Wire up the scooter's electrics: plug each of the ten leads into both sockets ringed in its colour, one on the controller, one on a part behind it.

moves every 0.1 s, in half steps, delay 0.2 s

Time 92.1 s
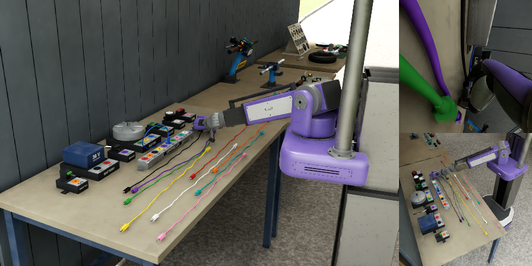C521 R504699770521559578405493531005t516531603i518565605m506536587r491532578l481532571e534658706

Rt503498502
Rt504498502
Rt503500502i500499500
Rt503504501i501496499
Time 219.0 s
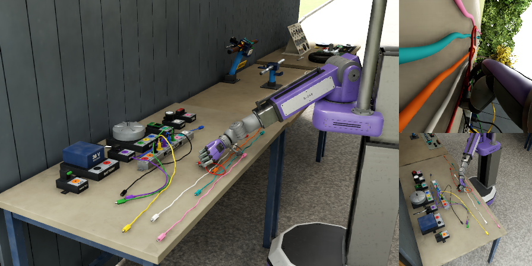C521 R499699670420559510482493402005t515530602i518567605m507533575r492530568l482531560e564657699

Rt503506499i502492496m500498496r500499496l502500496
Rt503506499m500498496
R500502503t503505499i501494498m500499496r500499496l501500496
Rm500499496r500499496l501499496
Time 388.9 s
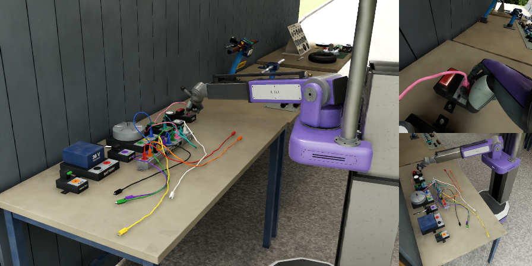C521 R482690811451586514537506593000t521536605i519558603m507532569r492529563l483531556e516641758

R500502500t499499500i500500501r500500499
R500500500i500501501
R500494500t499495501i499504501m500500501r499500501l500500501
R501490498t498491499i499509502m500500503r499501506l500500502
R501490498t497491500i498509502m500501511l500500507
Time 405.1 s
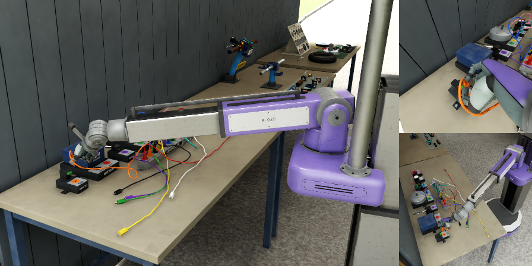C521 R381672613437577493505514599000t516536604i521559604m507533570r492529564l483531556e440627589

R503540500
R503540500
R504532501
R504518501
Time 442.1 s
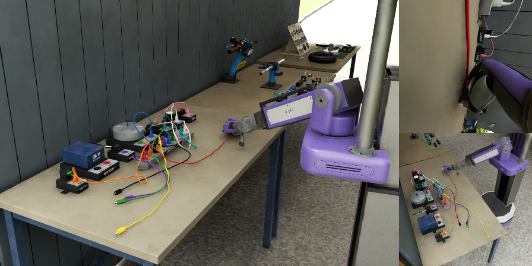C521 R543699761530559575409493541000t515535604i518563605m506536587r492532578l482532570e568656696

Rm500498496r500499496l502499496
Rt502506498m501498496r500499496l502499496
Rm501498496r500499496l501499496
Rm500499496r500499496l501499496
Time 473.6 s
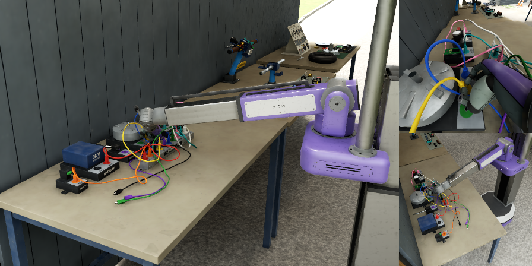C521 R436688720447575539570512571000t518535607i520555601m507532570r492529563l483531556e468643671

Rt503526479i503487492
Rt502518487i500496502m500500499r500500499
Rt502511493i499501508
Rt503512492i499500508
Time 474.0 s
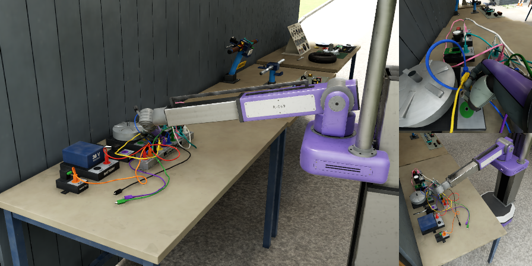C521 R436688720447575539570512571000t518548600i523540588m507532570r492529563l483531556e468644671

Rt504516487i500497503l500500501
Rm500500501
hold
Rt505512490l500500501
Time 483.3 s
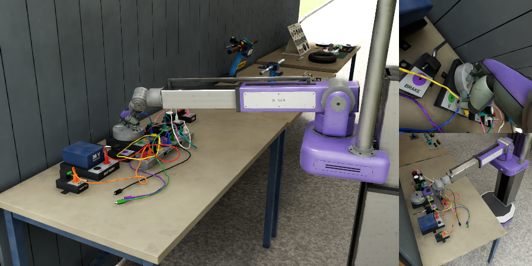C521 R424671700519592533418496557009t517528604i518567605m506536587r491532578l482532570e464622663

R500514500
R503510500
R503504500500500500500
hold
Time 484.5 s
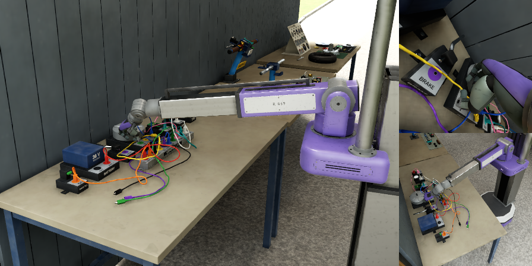C521 R423685700522591536414500552009t517528604i518567605m506536587r491532578l482532570e462632664

R503518500
hold
R502502501
hold
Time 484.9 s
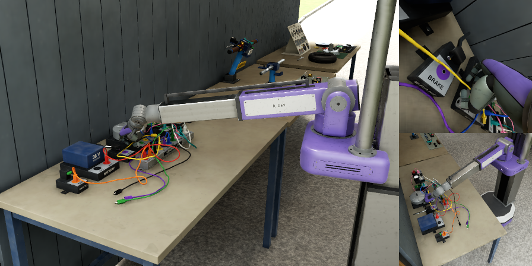C521 R424691699522591536414500552009t517528604i518567605m506536587r491532578l482532570e462638664

hold
Rt500504500i500497500
Rt500505499i500495499
Ri500495499
Ri500495499
Rt500501500i501495499
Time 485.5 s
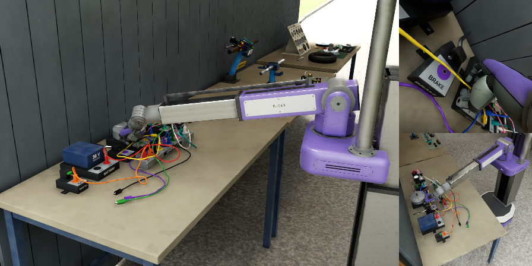C521 R423691700522591536414500552004t517531604i518565605m506536587r491532578l482532570e462639664

Rt500501500i501496499
Rt500503500i501496499
Rt500504500i500496499
Rt500504500i500496499
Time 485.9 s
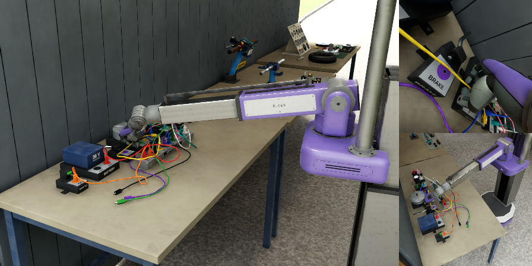C521 R423691700522591536414500552000t517534604i519559604m506536587r491532578l482532570e462639664

Rt500504500i500496499
Rt500503500i501496499
Rt500503500i501496499
Rt500503500i501495498
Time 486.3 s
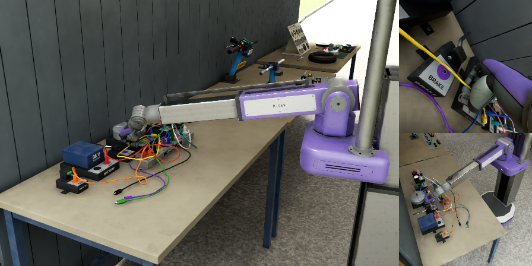C521 R423691700522591536414500552000t517538604i519555603m506536587r491532578l482532570e462639664

Rt500501499i500497498
Rt501506495i501493494m500499497r500499497l501500498
Rt501511493i502489491m500498496r500499496l501499496
Rt502512492i503488491m500498496r500499496l502499496
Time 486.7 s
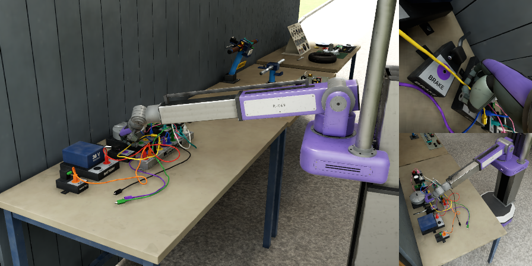C521 R423691700522591536414500552000t517539605i519555604m506536587r491532578l482532570e462639664

Rt501512493m500498496r500499496l502499496
Rm500498496r500499496l501500496
Rm500499496r500499496l501499496
Rm500499496r500499496l501499496
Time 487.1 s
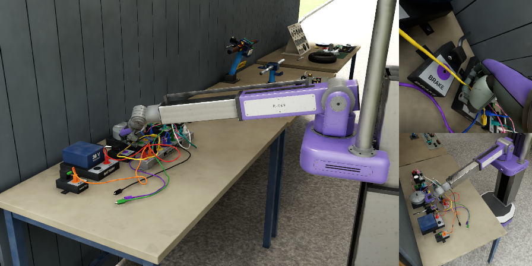C521 R423691700522591536414500552000t518539603i520554603m507534582r492530574l483531565e462639664

Rm500499496r500499496l501500496
R503494500m500499496r500499496
R503488500m500499496r500499496
R503474500m500499496r500500496l500500498
R504458498m500500497r500500496
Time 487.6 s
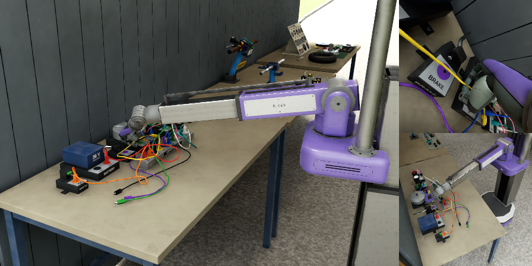C521 R424691699522591536414500552000t518539603i520554603m507532576r492529568l484531559e462638664

R508444499m500500497
R515430504m500501498r500500497
R525426510m500501498
R535424514
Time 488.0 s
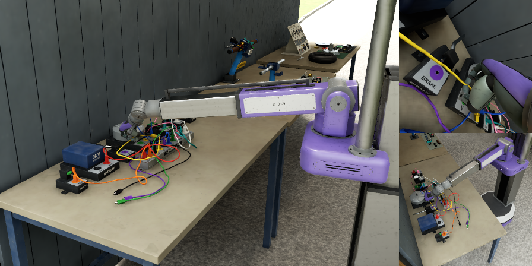C521 R424683699522591536414500552000t518539603i520554603m507532572r492528565l483531556e463632663

R541426516
R541426516
R541426512
R536426505
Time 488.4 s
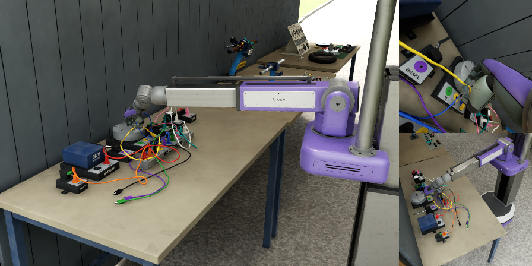C521 R430668702522591536414500552000t518539603i520554603m507533570r492528564l483531556e469619665

R528430499
R522438494
R515452494
R509466495
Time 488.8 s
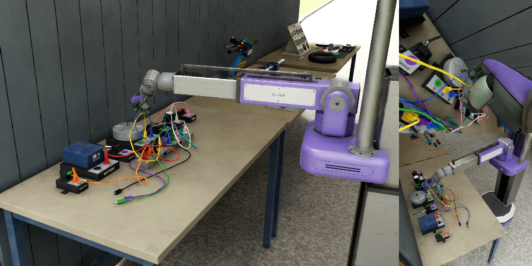C521 R437653703522591536414500552000t518539603i520554603m507533570r492528564l483531556e476606666

R507482498
hold
hold
hold
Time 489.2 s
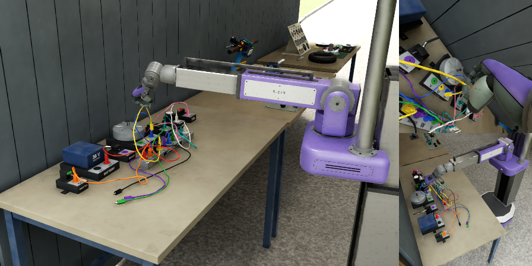C521 R439646702522591536414500552000t518539603i520554603m507533570r492528564l483531556e478600665

hold
hold
hold
hold
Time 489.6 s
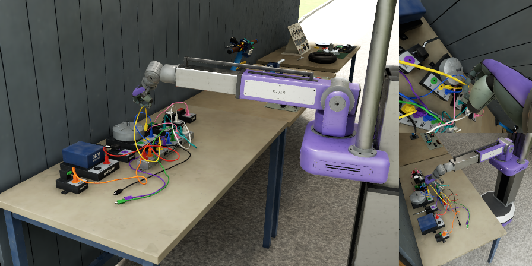C521 R439646702522591536414500552000t518539603i520554603m507533570r492528564l483531556e478599665

hold
hold
hold
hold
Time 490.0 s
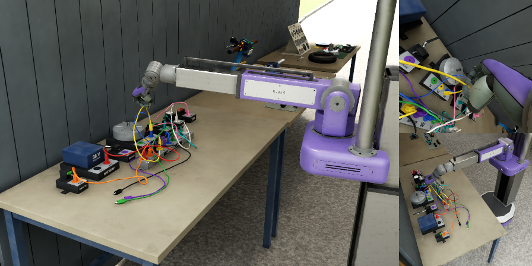C521 R439646702522591536414500552000t518539603i520554603m507533570r492528564l483531556e478599665

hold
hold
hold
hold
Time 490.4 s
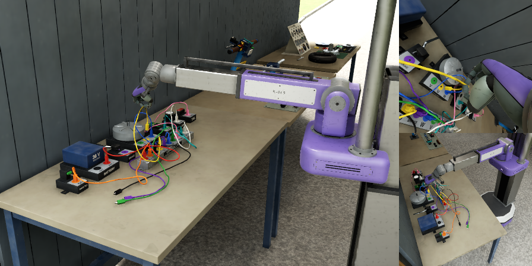C521 R439646702522591536414500552000t518539603i520554603m507533570r492528564l483531556e478599665

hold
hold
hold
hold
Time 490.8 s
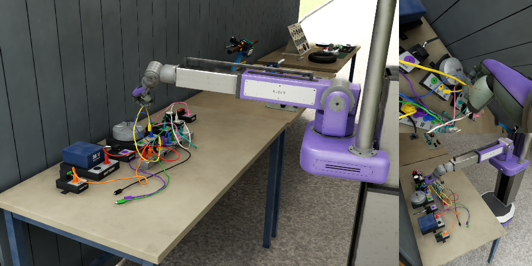C521 R439646702522591536414500552000t518539603i520554603m507533570r492528564l483531556e478599665

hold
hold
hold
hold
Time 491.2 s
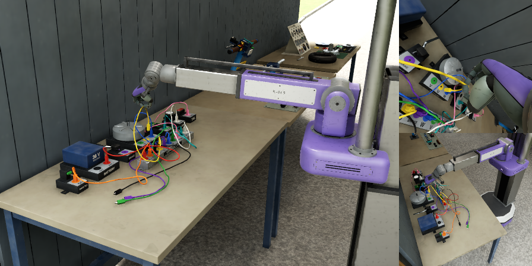C521 R439646702522591536414500552000t518539603i520554603m507533570r492528564l483531556e478599665

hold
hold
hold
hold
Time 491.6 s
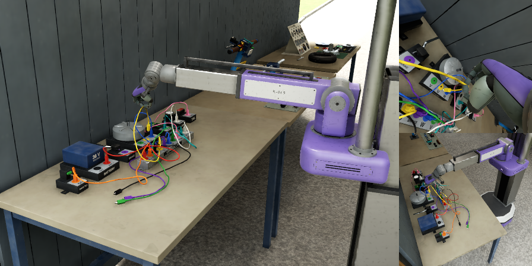C521 R439646702522591536414500552000t518539603i520554603m507533570r492528564l483531556e478599665

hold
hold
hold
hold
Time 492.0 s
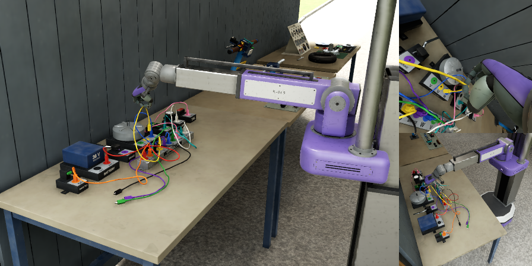C521 R439646702522591536414500552000t518539603i520554603m507533570r492528564l483531556e478599665

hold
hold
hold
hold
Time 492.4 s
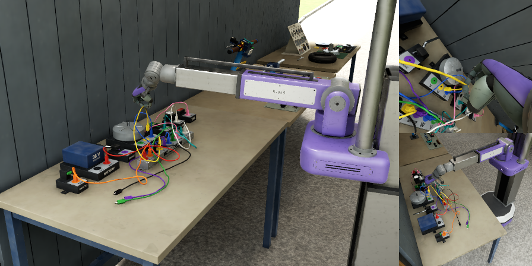C521 R439646702522591536414500552000t518539603i520554603m507533570r492528564l483531556e478599665

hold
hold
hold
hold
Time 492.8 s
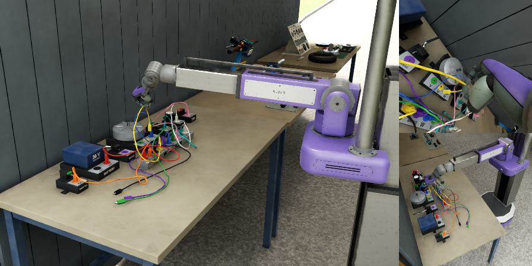C521 R439646702522591536414500552000t518539603i520554603m507533570r492528564l483531556e478599665

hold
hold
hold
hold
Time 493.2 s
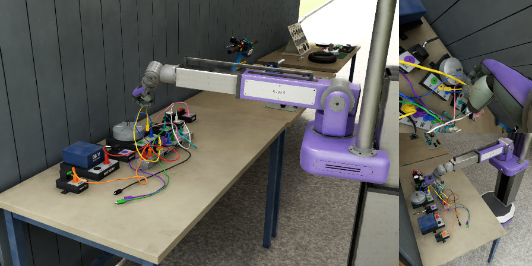C521 R439646702522591536414500552000t518539603i520554603m507533570r492528564l483531556e478599665

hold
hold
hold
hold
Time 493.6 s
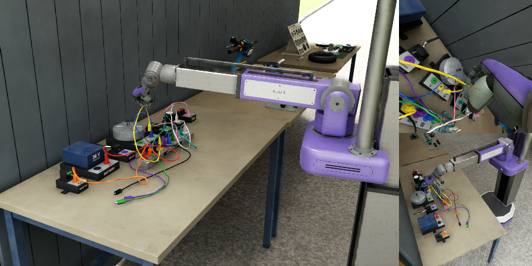C521 R439646702522591536414500552000t518539603i520554603m507533570r492528564l483531556e478599665

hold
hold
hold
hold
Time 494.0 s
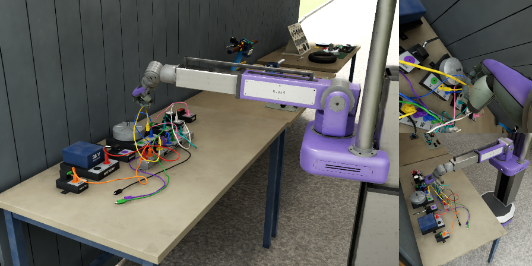C521 R439646702522591536414500552000t518539603i520554603m507533570r492528564l483531556e478599665

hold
R502490501
R502482501
R503466500
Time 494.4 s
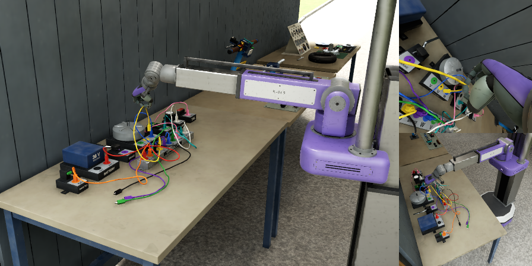C521 R439646702522591536414500552000t518539603i520554603m507533570r492528564l483531556e478599665

R504454498
R504446495500498500500
R505444491502494501500
R508454483502486501500
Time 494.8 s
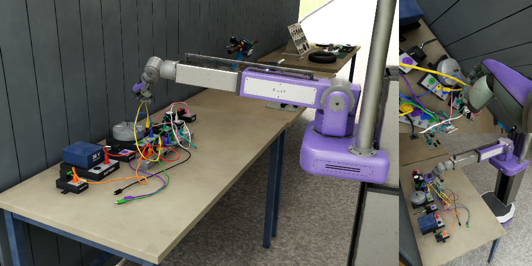C521 R439640702522591536414500552000t518539603i520554603m507533570r492528564l483531556e478594665

R510468475500480500500
R512486464500474500500
R514500455500470503500
R517506445502462504500
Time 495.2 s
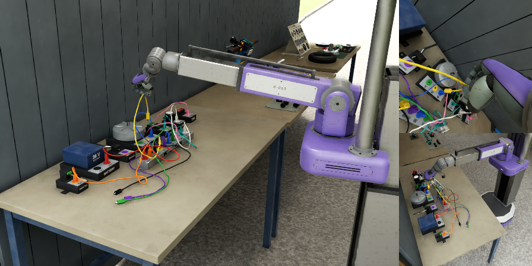C521 R440631698518591538410500544000t518539603i520554603m507533570r492528564l483531556e481587663

R520506437502454504500
R522508429500448503500
R523510421500444503500
R523512414500438503500
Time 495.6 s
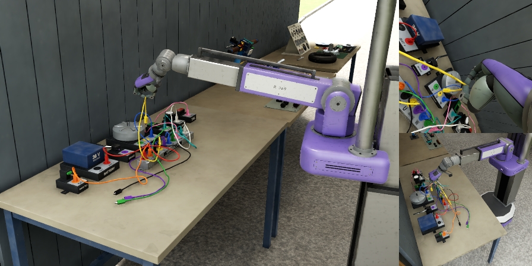C521 R443632687506590543402498518000t518539603i520554603m507533570r492528564l483531556e492588658

R524514410500436503500
R525514408500436503500
R525512408502436504500
R524512410500436503500
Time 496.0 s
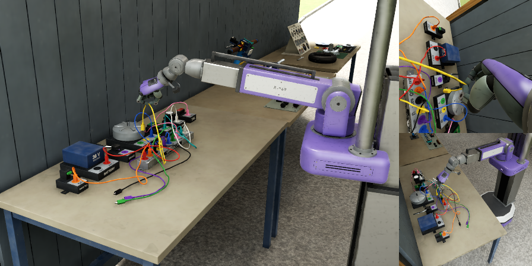C521 R447634670486590542403496476000t518539603i520554603m507533570r492528564l483531556e504591652

R524512410500434503500
R525512408500434503500
R525512408500434503500
R524514407500434503500
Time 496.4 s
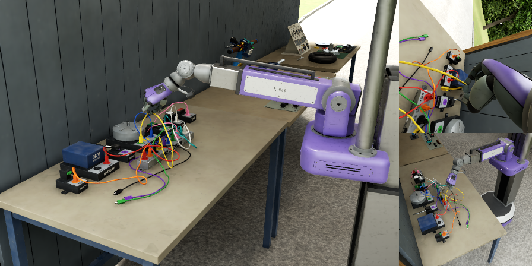C521 R451637651466588533424495435000t518540603i520554603m507533570r492528564l483531556e512595649

R524514407500434503500
R525512408500434500500
R525512408500434500500
R524512410502434501500
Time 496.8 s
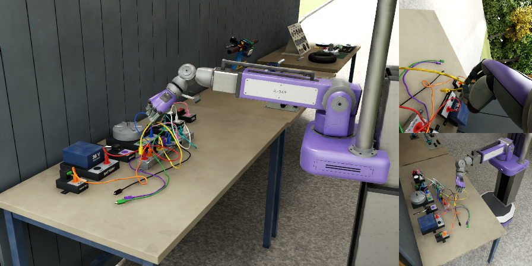C521 R456640631452586516461496408000t518540603i520554603m507533570r492528564l483531556e512598645

R525512408502434501500
R524512410502434501500
R523512411500436500500
R522512419500440500500
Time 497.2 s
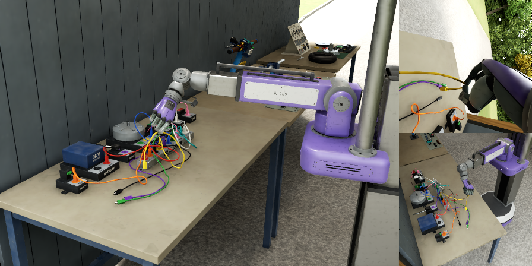C521 R461642611449586494507498400000t518540603i520554603m507533570r492528564l483531556e507600638

R520510427500448500500
R519508436500454500500
R517508445502460501500
R514510455502468501500
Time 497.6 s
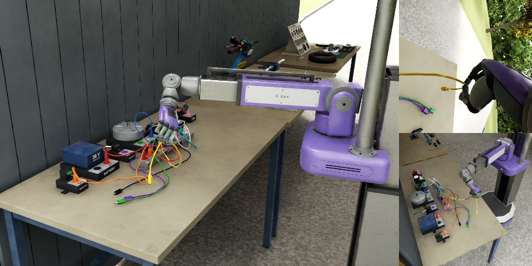C521 R466645593454585474547499412000t518540603i520554603m507533570r492528564l483531556e498601628

R511514466500474500500
R508524476500480500500
R506536482500486500500
R505544491
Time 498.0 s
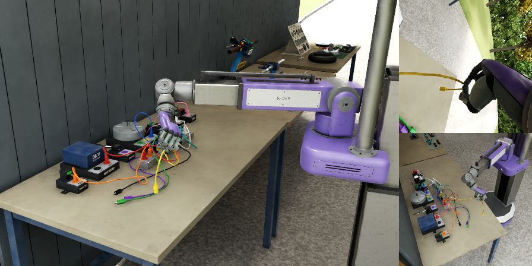C521 R469648583461585465567500426000t518540603i520554603m507533570r492528564l483531556e493603619

R503546500
R502538504
R504532505
R506532505
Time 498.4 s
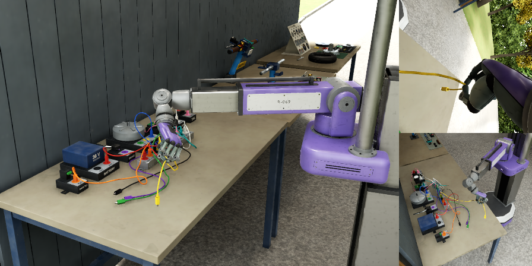C521 R470657580463585463572500430000t518540603i520554603m507533570r492528564l483531556e491611617

R508536509
R513544515
R520550520
R528554529
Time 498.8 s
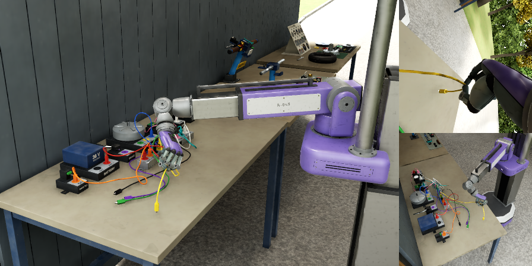C521 R470665581463585463572500430000t518540603i520554603m507533570r492528564l483531556e492617617

R533554536
R537552541
R540550540
R540550540
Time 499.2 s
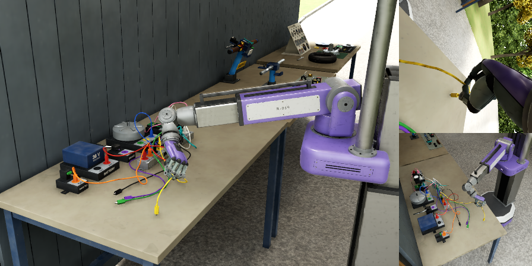C521 R475676586463585462571500430000t518540603i520554603m507533570r492528564l483531556e497627622

R537552541
R532554534
R527552531
R522544524
